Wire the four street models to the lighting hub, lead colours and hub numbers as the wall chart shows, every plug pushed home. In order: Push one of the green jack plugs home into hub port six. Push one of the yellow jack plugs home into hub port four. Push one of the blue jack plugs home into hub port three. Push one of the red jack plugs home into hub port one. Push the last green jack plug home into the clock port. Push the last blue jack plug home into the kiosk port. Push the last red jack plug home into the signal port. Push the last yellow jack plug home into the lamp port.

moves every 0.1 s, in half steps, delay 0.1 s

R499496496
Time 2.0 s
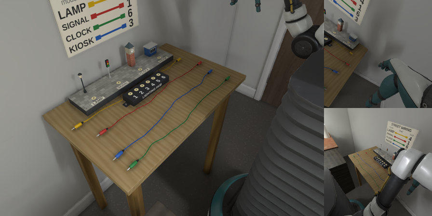C543 R587592499500600500428500570096t515488623i521606624m504606625r487607622l472604602e635605445

B500500502
B500500507
B500501515
B501501523
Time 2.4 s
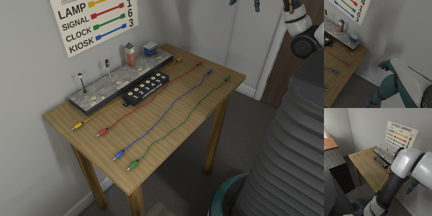C543 R585592498500600500427500568096t515488623i521606624m504606625r487607622l472604602e633605445

B501501530
R499498498 B501501538
B501502544
B501503551
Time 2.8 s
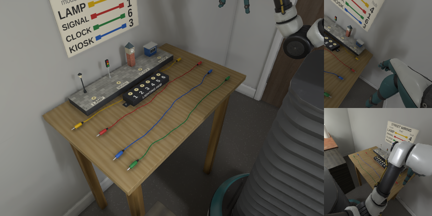C543 R570592493500600500420500560096t515488623i521606624m504606625r487607622l472604602e624605445

B501503557
B501503563
B502503567
B502503572
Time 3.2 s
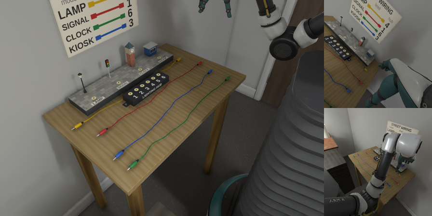C543 R547592480500600500410500544096t515488623i521606624m504606625r487607622l472604602e608605442

B502503576
B501503579
B501503582
B502504583
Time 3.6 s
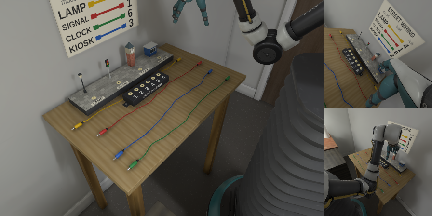C543 R521592457500600500403500523096t515488623i521606624m504606625r487607622l472604602e590605435

B502504585
B502504585
R501496496 B502504587
B502504585
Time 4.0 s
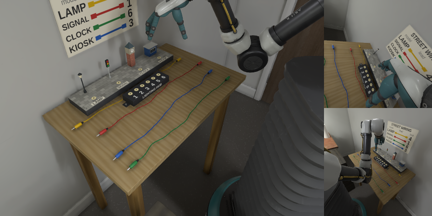C543 R500592427500600500400500498096t515488623i521606624m504606625r487607622l472604602e572605422

B501503585
B501503583
B501503579
B502503574
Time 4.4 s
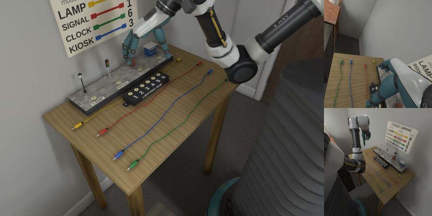C543 R488592393500600500404500473096t515488623i521606624m504606625r487607622l472604602e559605406

B502503572
B502503567
B501503562
B501503556
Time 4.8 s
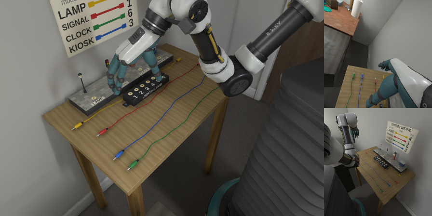C543 R484592367500600500410500457096t515488623i521606624m504606625r487607622l472604602e553605394

B501502550
B501502544
B501501537
B501501529
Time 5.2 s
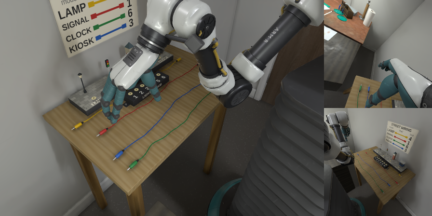C543 R485592344500600500418500443096t515488623i521606624m504606625r487607622l472604602e548605380

B500501522
B500501514
hold
hold
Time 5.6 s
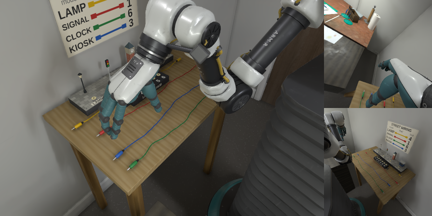C543 R486592338500600500420500440096t515488623i521606624m504606625r487607622l472604602e547605376

hold
hold
hold
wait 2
E489499
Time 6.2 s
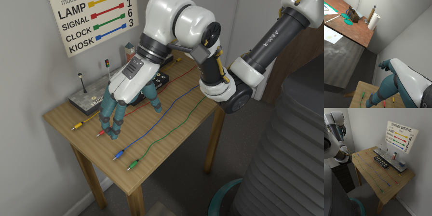C543 R486592338500600500420500440096t515488623i521606624m504606625r487607622l472604602e547605376

E465496
E433492
E401487
E374484
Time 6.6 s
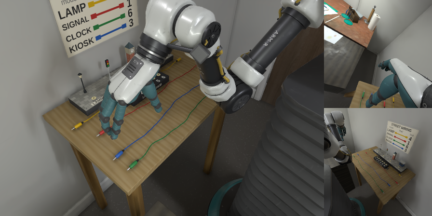C543 R486592338500600500420500440096t515488623i521606624m504606625r487607622l472604602e547605376

E354482
E344481
E347481
E361482
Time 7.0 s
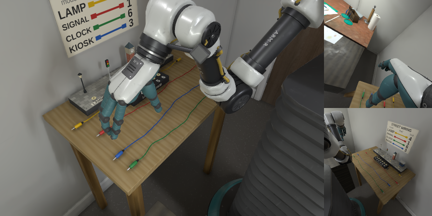C543 R486592338500600500420500440096t515488623i521606624m504606625r487607622l472604602e547605376

E384485
E415489
E450494
hold
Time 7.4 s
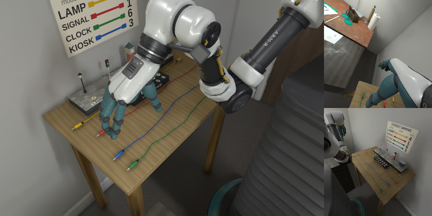C543 R486592338500600500420500440096t515488623i521606624m504606625r487607622l472604602e547605376

hold
hold
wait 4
Ri499500500m500491500r500498500
Ri497500500m500470494r500475500l501490505
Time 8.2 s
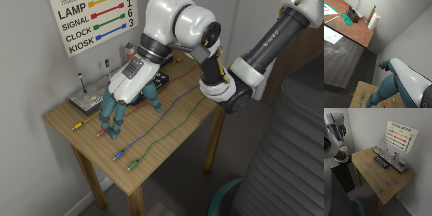C543 R486592338500600500420500440096t515488623i521606624m504606625r487607622l472604602e547605376

Ri495500500m501447474r501445484l504460505
Ri495500500m502450453r502441459l507438483
Rm502471457r502463446l506449456
Rr501488463l503476456
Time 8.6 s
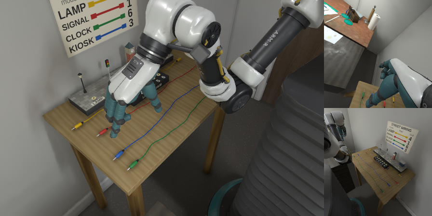C543 R486592338500600500420500440073t515488623i516605624m505547589r489545593l477549598e547605376

Rl500498474
Rr501500496l500500494
Rl501500498
Rl501500498
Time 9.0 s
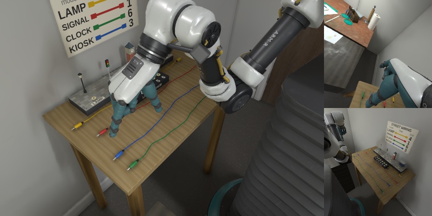C543 R486592338500600500420500440072t515488623i515605624m506544575r490540567l479538562e547605376

R502504500498506499500
R496520501495518495500
R492534502492530494500
R494530499492528494500
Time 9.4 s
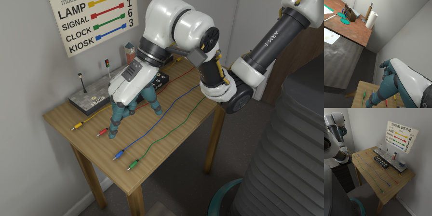C543 R485596338503600497414501448072t515488623i515605624m506544575r491540566l479539560e549607377

R500516500495516497500
R502504500
hold
R502496500
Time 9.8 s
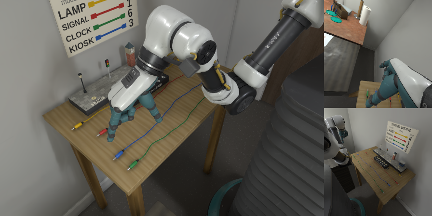C543 R484599338504600494411501455072t515488623i515605624m506544575r491540566l479539560e551608377

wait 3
R506494499
R506492499
hold
hold
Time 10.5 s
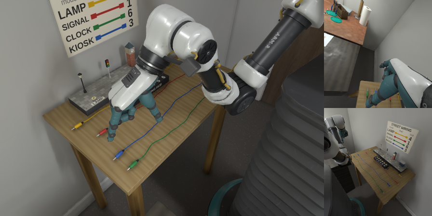C543 R484598338504600494411501454072t515488623i515605624m506544575r491540566l479539560e551608377

hold
R502500501500502500500t500501501i500498501
R502514508496510501500t500512501i500483499
R502532518492520502500
R502548526488530503500t500513501i500487495
R501554531486534503500i501487483
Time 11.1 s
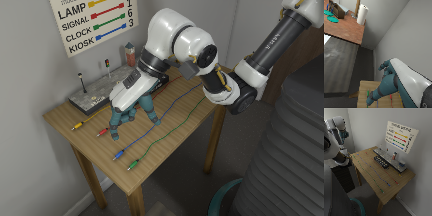C543 R484603340503600491407499463052t515499626i515589623m506544575r491540566l479539560e555612383

R501554531486538501500t500504497i501489485
R499552529486540501500t500506493i501490490
R500550527486540501500t500511485i501491498
R500552525486538503500t501511484i502488500
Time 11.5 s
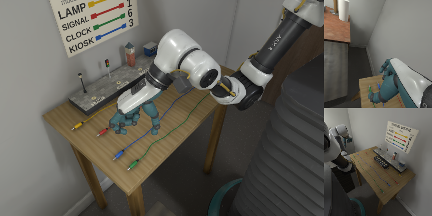C543 R484612345499598482401496485039t515506623i516576608m506544575r491540566l479539560e562615390

R502550524486538503500t501510489i502489500
R501550522486538503500t501509495i501495500
R501548522486540503500t501511499i500497500
R501550522486540501500t501510499
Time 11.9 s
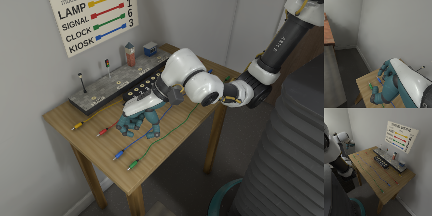C543 R483624350490596473401494515017t517521607i518563608m506544574r491540566l479539560e574619395

R501550522486540501500t501509500
R499552521484538504500t500503498i501493497m500500499r500500499l500501499
R501554520486538503500t500499500i500500499m500499500r499500500
R501556520486538503500t500501500i500500499m500499500
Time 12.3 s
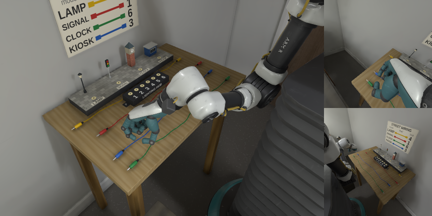C543 R482633354482593468408495538007t517531606i518561608m506544574r491540566l479539560e579620397

R500558518486538501500t501509496i501493496m500500498r500500499l500500499
R500562516486534501500t500502500i499501501m500501500r500500501l500500501
R500556510490526502500i499503502
R501548506494516501500r500500501
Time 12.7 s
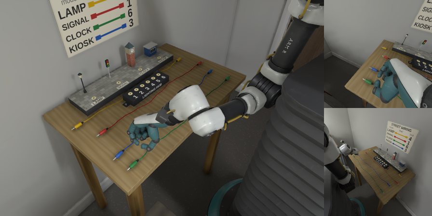C543 R482647358471589464422500562002t518534605i519558606m506544573r490540566l479539559e585621397

R502528501
hold
hold
hold
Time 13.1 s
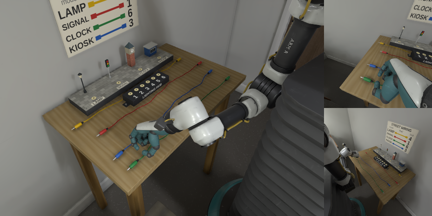C543 R482652359469588464425500566006t517532606i518562608m506544574r490540567l479539560e586621397

hold
hold
R498498499
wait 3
R492506485
R483516473
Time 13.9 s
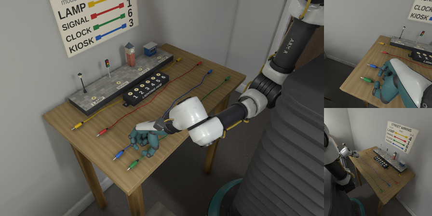C543 R481652359469588464425500566006t517532606i518562608m506544574r490540567l479539560e586621396

R480528468
R484536475
R492534485
R499524494
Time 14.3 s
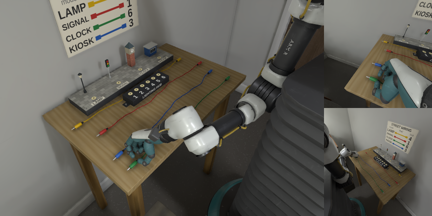C543 R478658354469588464425500566006t517532606i518562608m506544574r490540567l479539560e583621391

R502510500
hold
R502504500
hold
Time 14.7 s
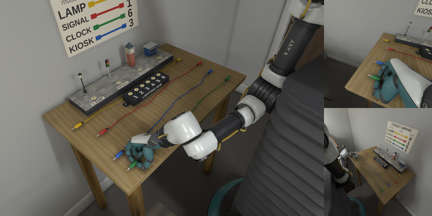C543 R477660353469588464425500566006t518532606i518562607m506544574r490540567l479539560e583621391

hold
R502502500t500505500i501496500
R502500500
Ri501495500
Rt500498500i499500500
Rt500502498i500497498m500499499r500500498l500500499
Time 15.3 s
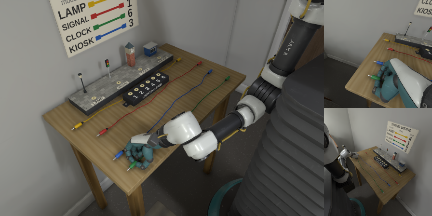C543 R477660353469588464425500566001t518535606i519559608m506544574r490540567l479539560e583621391

Rt501506496i501493496m500500497r500500497l500500497
Rt501510495i502491495r500500497l501500497
Rt501508496m500500497r500500497
Rt500506498i501494498m500500497r500500497l501501498
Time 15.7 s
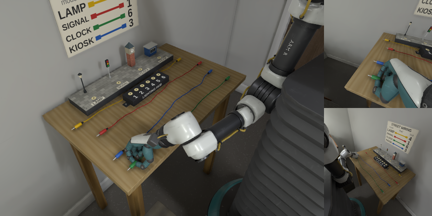C543 R477660354469588464425500566000t518536605i519557607m506544571r490540563l479539557e583621391

Rt500503499i500497499m500500497r500500497l501500498
Rm500500497r500500497l500500498
Rt500504498i500495498m500500497r500500497l500500498
Rt500506498i501494498m500500497l500500498
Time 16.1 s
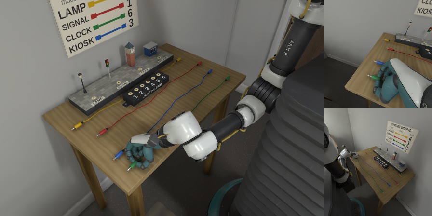C543 R477660353469588464425500566000t518535605i519557607m506544568r490540560l479540555e583621391

R503486503502500500500t500507497i501493497m500500497r500501497l500501498
R504462509506500499500t501508496i502492496m500500497l500501498
R508438525513496495500t501507496i501493496m500501498
R514426550524492488500t501504498i501496498m500501498r500501499l500501499
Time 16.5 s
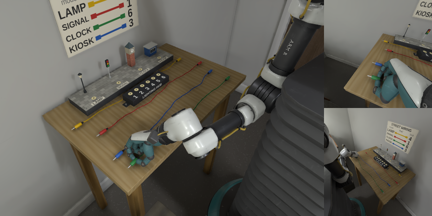C543 R478654356471590468424499565000t518536605i519557607m507544564r490541557l478541552e583621392

R520432571531490484500i500497498l500501499
R523442583537490483500i501496498r499501499
R523456583537490483500t500506497i501494497r499502499
R520466582537490483500t500507497
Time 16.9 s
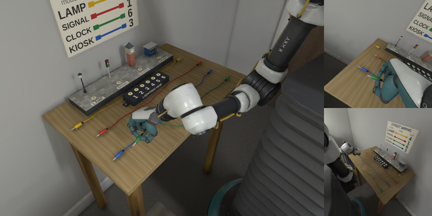C543 R482644370481597485420494560001t518535605i519557607m507545562r490542556l478542551e580620399

R520474582536490481500t501506497
R520476580536490481500t501503499i501497499
R519480578537490483500t501504498i501496498
R519482578537490483500t500503499
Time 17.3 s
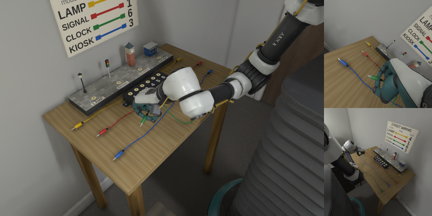C543 R487639389495599511414490551001t518535606i519557608m507545562r490543556l478542551e575617413

R517484578539490482500t500505499
R517484576537490483500
R514486575537490483500
R515488577537490483500
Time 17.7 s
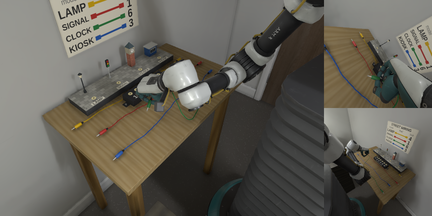C543 R490637404504595532410489543001t518536606i519557608m507545562r490543556l478542551e573614422

R513488579536490481500
R513488579536490481500
R513490579537490483500
R514492581539490482500
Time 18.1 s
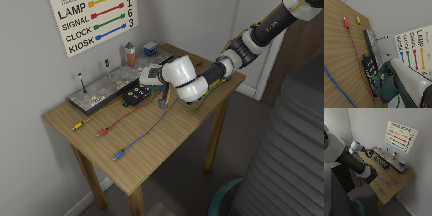C543 R493635420512583555406491534000t518536606i519557608m507545562r490543556l478542551e572608433

R513494585537490483500
R511494588537490483500
R511498596537490483500
R510502600537490483500
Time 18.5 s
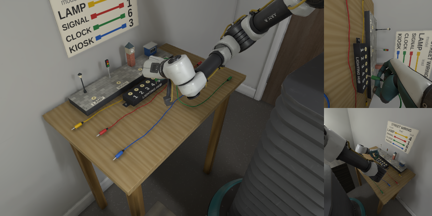C543 R496633441517562577403496525000t518536606i519557608m507545562r490543556l478542551e572595449

R509512603531490484500
R506520599520494491500
R502528582511498495500
R497534556t501505497i500495498
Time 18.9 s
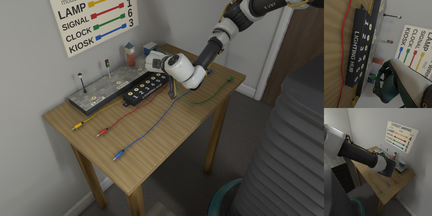C543 R497636460517548586402500520000t518536606i519557608m507545562r490543556l478542551e571584458

R497528528
R498514509i501495498
R500502498500498500500t500504498
R499498496
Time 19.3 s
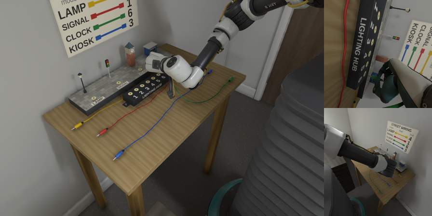C543 R496641465517547587402500520000t518536606i519557608m507545562r490543556l478542551e572583459

hold
hold
hold
R500500498499500506500
R501504496499500511500
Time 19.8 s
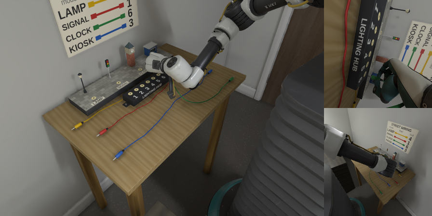C543 R496641465517547587402500519000t518536606i519557608m507545562r490543556l478542551e573583459

R501506496
R501506496
R500506498500500502500
R500506498
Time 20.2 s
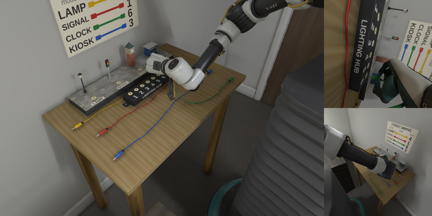C543 R496643465515548586402495519000t518536606i519557608m507545562r490543556l478542551e574586458

R500506498
R500504498
hold
Rt501505498i501494497
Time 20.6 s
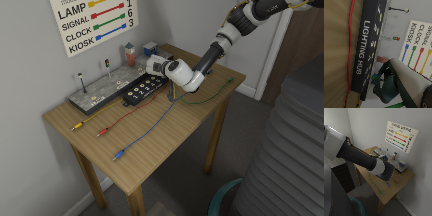C543 R496644465515548586402495520000t517536606i519557608m507545562r490543556l478542551e575588457

Rt501506497i501493496
Rt501507497i501492496
Rt502509496i502491496
R501500498t502516491i503485491m500500502r500500501l501499501
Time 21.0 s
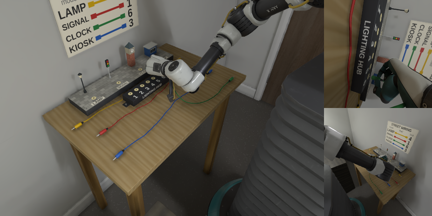C543 R496644465515548586402495520000t517536606i518557608m507545562r490543556l478542551e575588457

Rt504525483i505477483
R501502498t505528479i506474478m500500501
R502504500i506474478l500501500
R502510500m500500499r500500499l500501499
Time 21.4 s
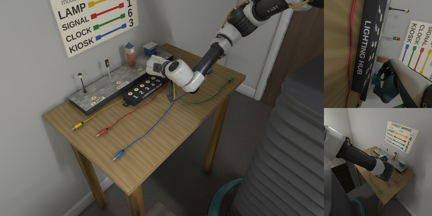C543 R496645465515548586402495520000t516537606i518557608m507545564r490543557l479541552e575588457

R502514500
R501516498i507473477
R503518497
R506522499
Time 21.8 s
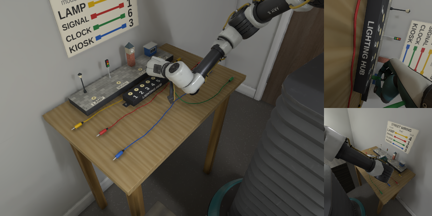C543 R496646465514548587402494519000t516537606i518557608m507545563r490543556l478542551e576590455

R506524501
R504518501
hold
hold
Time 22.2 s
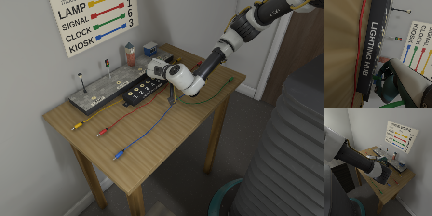C543 R497648465514548587402493519000t514538605i518558609m507545563r490543556l478542551e577592454

hold
R504508499
R502500500
R501494498
